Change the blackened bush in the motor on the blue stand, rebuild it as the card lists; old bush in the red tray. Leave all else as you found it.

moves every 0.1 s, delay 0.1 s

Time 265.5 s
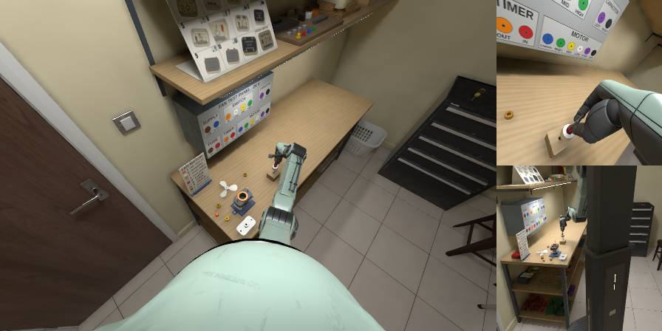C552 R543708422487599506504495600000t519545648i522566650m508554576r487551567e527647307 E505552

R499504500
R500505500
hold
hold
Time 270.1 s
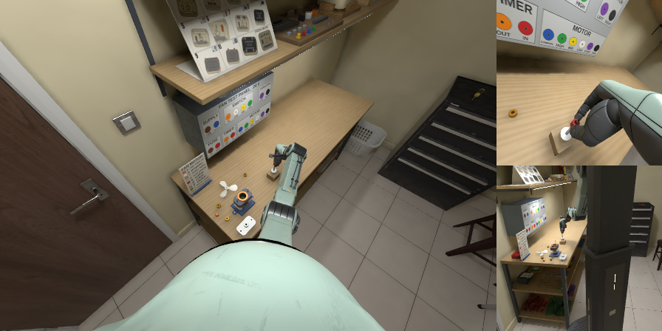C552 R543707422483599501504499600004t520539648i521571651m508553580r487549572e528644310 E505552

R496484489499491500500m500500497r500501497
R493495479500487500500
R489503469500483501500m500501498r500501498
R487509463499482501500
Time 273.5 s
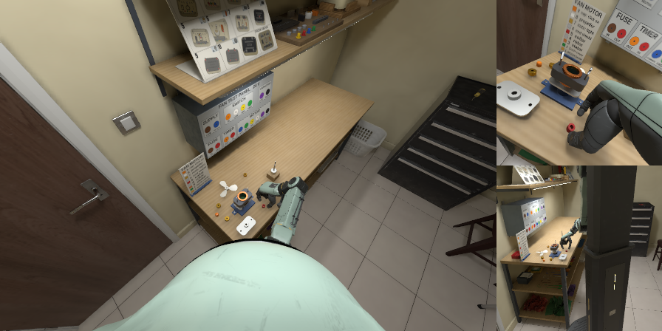C552 R526732375489599488425500566029t519523648i520588650m508552585r487548577e525658288 E505552

R488458517503500496500t500490500i500509500m500500503r500500502
R480458511505500495500t500495500i500506500
R474459505507500494500t500499500m500500501
R467465497507500494500t500501500
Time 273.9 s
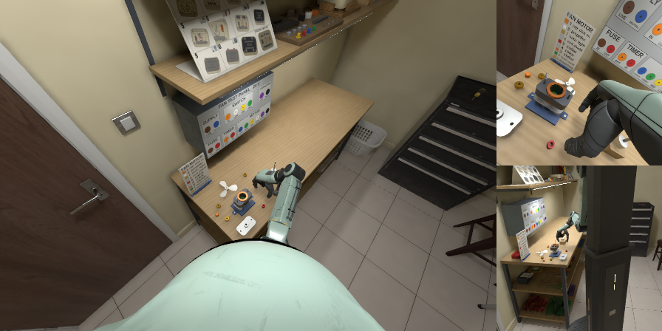C552 R519714381496600495425500567045t519512648i519599650m508552589r487549579e519661285 E505552

R462471491508500493500
R460483485509500492500
R460496482510500491500
R470515485508500493500
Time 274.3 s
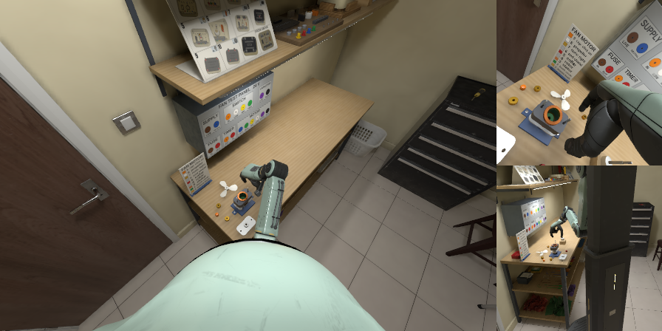C552 R504703377508599509426500567044t519513648i519599650m508552589r487549579e510666270 E505552

R483530491505500496500
R493538497
R499539499501500500500
R500530500
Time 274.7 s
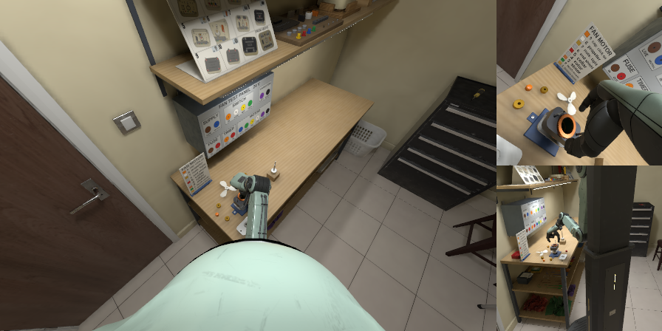C552 R497716374514598515426501567044t519513648i519599650m508552589r487549579e508668263 E505552

R500521499
R500510499
R500503499
hold
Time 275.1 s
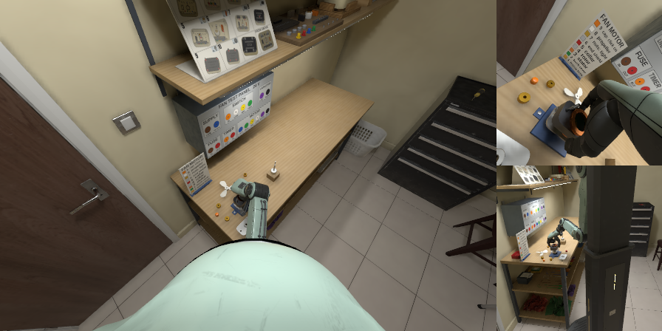C552 R497724374514598515426500567044t519513648i519599650m508552589r487549579e508668263 E505552

hold
Rt500504500i500496500
R500500500t500506500i500495500
Ri500495500
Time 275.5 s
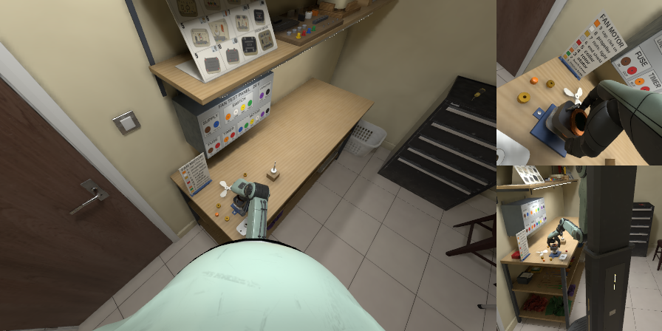C552 R497724374514598516426500567041t519515648i519597650m508552589r487549579e508668262 E505552

Rt500504500i500495500
Rt500504500i500495500
Ri500501500
Rt501506500i501493500m500500499r500500499
Rt501516498i502483498m500500496r500500497
Rt502525495i503474495r500500496
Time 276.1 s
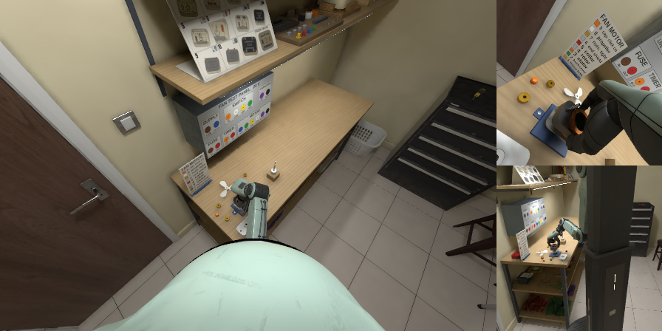C552 R497724374514598516426500567034t520520649i520593650m508552589r487549579e508668263 E505552

Rm500500496
R500496500t502526494i504473494m500500496r500500497
R500486500r500500497
R500475501i503473494m500500496r500500497
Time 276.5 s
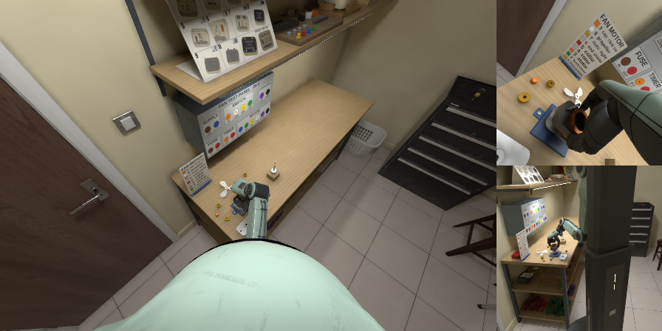C552 R497723373514598515426500567032t520521649i520592650m508553583r487549574e508668262 E505552

R500467500m500500496r500501497
R499462499r500501497
R499461500m501500497r500501497
R504467502
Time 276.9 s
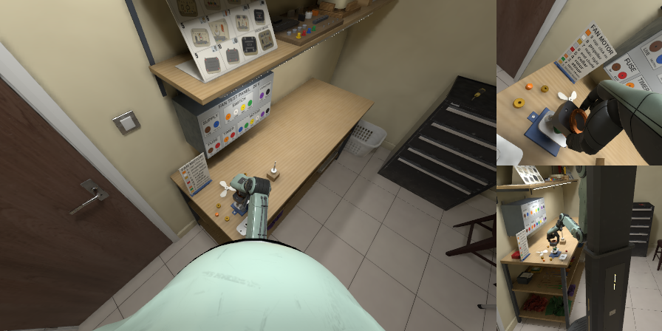C552 R497709374514598516426500567032t520521649i519592650m508553579r487550570e508667264 E505552

R513474506m500501498r500501498
R525482511
R537493516
R544503519t501526495m500501499r500501499
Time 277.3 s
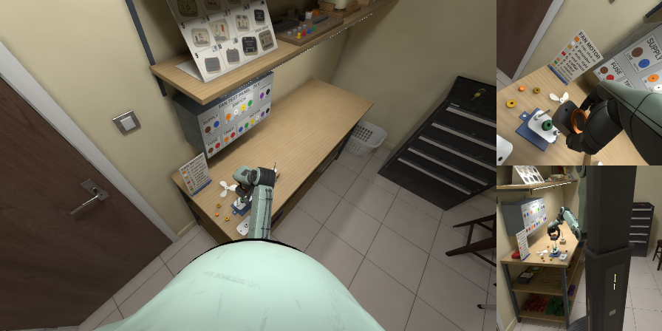C552 R505700377514598516426500567033t520521648i519592650m508554577r487551568e511666271 E505552

R545510519
R542517517
R538523516
R534529514
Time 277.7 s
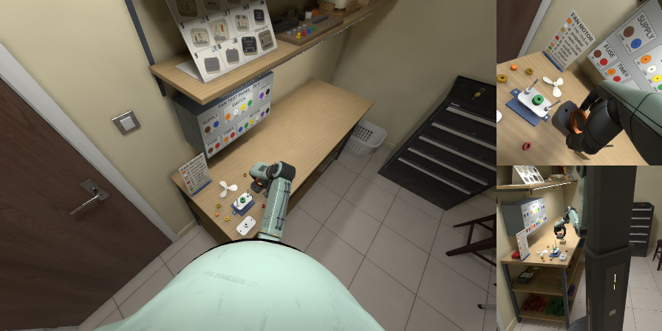C552 R524707386513598515426500567033t520521649i519592650m508554576r487551567e518663280 E505552

R529535512
R521540508
R513542505
R506538502t500526494
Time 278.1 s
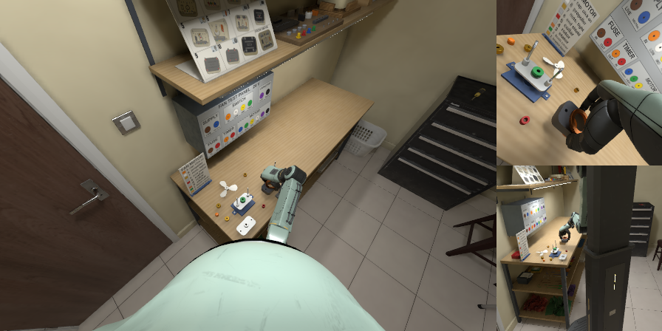C552 R536725391513598515426500567033t520521649i519591650m508554576r487551567e523659286 E505552

R502529501
R499520499
R499511499
R499505499
